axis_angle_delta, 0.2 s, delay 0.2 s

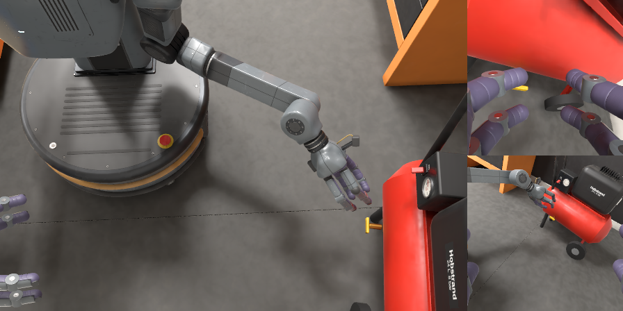R 557 -6 666, -27 89 -37, 84 40 36, 151, tips 22 -87 176, 22 87 176, -22 87 176, -22 -87 176. L 400 687 330, 63 60 -50, 73 -24 63, 39, tips 22 30 176, 22 -28 176, -22 -27 176, -22 27 176. Camera 695 345 1360, -38 2 -92, 5 100 0

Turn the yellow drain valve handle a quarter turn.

right position: 0.0 0.0 0.0
left position: 0.1 -0.1 -6.0; rotation: -0.43 -0.74 0.51 17.9; gripper: 1.9; thumb: 0.0 -1.1 -0.3; index: 0.0 1.5 -0.4; middle: 0.0 1.5 -0.4; ring: 0.0 -1.5 -0.4
